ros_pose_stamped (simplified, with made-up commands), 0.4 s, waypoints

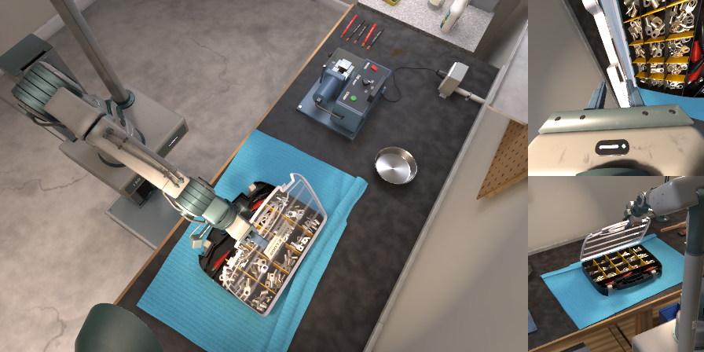R 674 -41 276, 63 15 -76, -77 24 -59, 36. Camera 793 -206 1124, -22 34 -91, 83 55 1
pose: {position: {x: 0.6738, y: -0.0409, z: 0.2762}, orientation: {x: -0.598, y: 0.724, z: -0.152, w: 0.310}}
gripper: {position: 0.0358}

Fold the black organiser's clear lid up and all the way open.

pose: {position: {x: 0.7094, y: -0.1049, z: 0.2820}, orientation: {x: -0.519, y: 0.759, z: -0.044, w: 0.389}}
gripper: {position: 0.0420}
